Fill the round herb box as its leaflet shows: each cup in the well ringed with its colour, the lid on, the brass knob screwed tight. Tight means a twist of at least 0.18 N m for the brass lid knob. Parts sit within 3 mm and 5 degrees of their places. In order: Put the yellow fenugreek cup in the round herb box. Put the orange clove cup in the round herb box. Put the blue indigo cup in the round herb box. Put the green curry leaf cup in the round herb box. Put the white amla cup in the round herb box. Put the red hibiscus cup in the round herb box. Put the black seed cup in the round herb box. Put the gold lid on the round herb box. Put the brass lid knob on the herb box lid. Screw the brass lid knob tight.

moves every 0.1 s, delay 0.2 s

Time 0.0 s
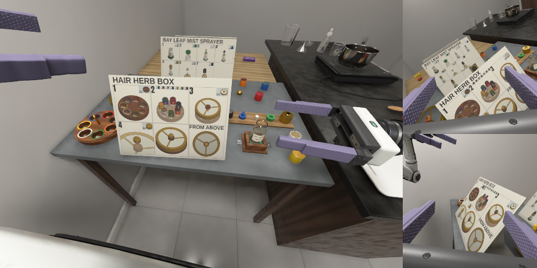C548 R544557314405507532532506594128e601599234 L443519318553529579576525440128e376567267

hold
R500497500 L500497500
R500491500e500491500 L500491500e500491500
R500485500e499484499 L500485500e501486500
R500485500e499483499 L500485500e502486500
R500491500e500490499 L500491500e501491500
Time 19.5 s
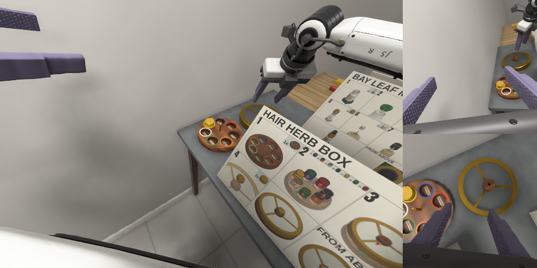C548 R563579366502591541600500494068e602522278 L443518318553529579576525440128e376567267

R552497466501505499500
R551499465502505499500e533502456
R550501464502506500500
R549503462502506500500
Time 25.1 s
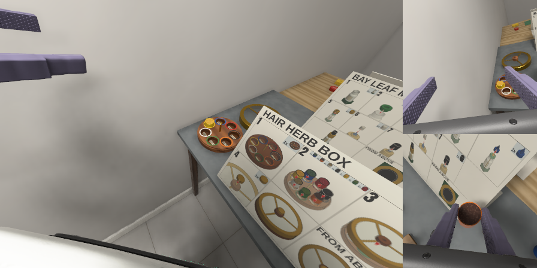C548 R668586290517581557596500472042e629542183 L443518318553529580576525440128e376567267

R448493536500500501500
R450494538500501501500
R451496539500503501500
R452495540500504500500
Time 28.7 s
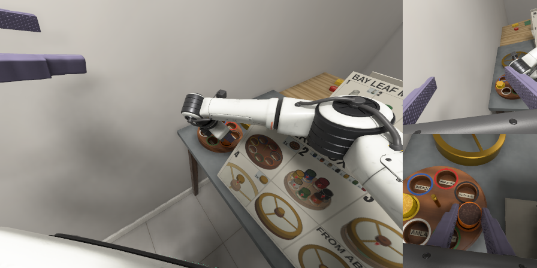C548 R528616353549581533556500417042e558542293 L443519318553529579576525440128e376567267

hold
hold
R500499500
R501490500
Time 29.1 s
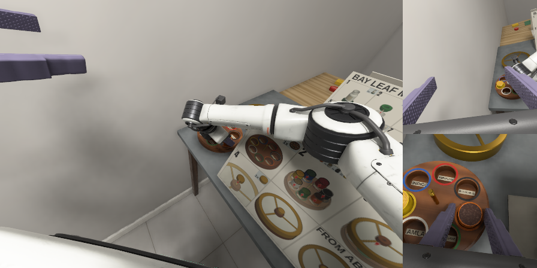C548 R528620353549581533556500417054e557545293 L443519318553529579576525440128e376567267

R502478501500500500514
R506463505499500501500
R511451510498500503500
R518447516497499504500
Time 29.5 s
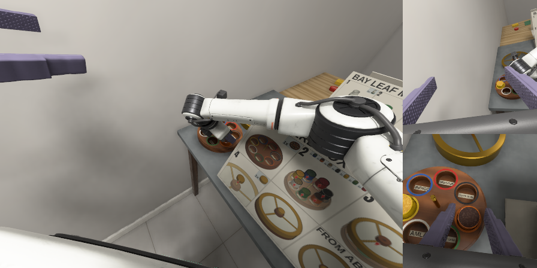C548 R529614353549581533556500417054e558542293 L443519318553529579576525440128e376567267

R524449520496499505500
R530453521496499506500
R536458519496500506500
R545470508495502507500
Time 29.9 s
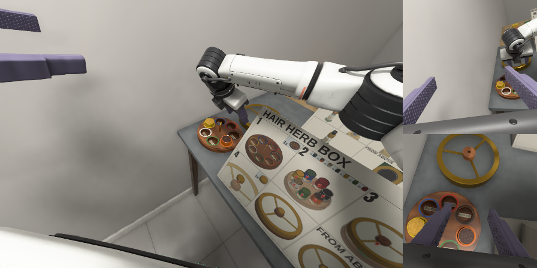C548 R538591361543586529557500418068e566530293 L443519318553529579576525440128e376567267

R553483496495504508500
R557496484495505508500
R556505476496506507500
R554510470497506505500
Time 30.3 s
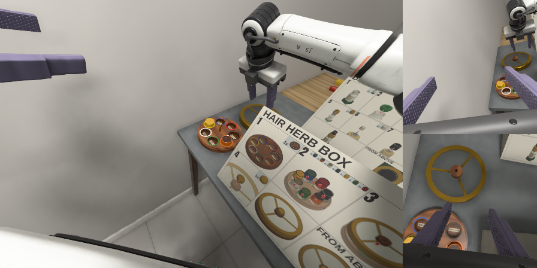C548 R559580362533592522554500416068e580524289 L443519318553529579576525440128e376567267

R551512467497505504500
R550512465497505503500
R549512463498505503500e543504464
R549512462498504502500
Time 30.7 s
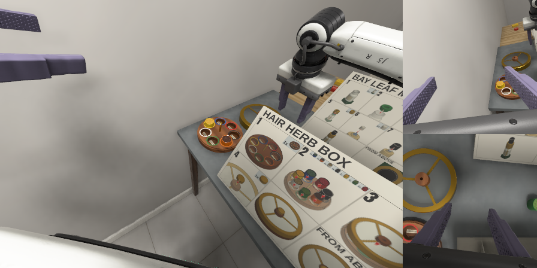C548 R582584349527595515547501412068e603526279 L443519318553529579576525440128e376567267

R549510461498503501500
R548508461499503500500
R548506461
R549504461500502498500
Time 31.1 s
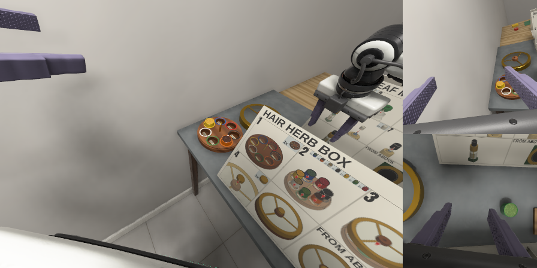C548 R603588332526596513542501409068e622529261 L443518318553529579576525440128e376567267

R549503461500502498500
R549502461500501497500
R550500462500501497500
R550499463501501497500
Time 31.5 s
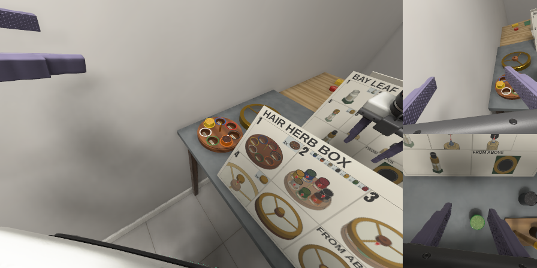C548 R625590315528595513540501408068e633532239 L443518318553529579576525440128e376567267

R551499464501501496500
R551499464501501495500
R552499466502500495500
R553500467502501495500
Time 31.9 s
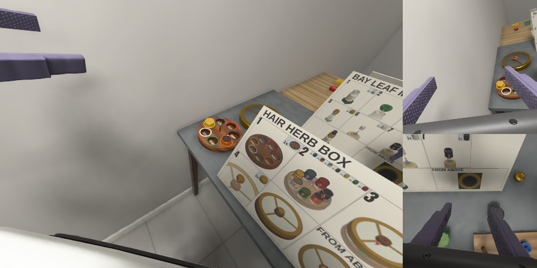C548 R647590299533593514539500408068e637535218 L443518318553529579576525440128e376567267

R553501467501502495500
R554503468501502495500
R554506469502502496500e494506475 Le500501500
R554509470502503496500
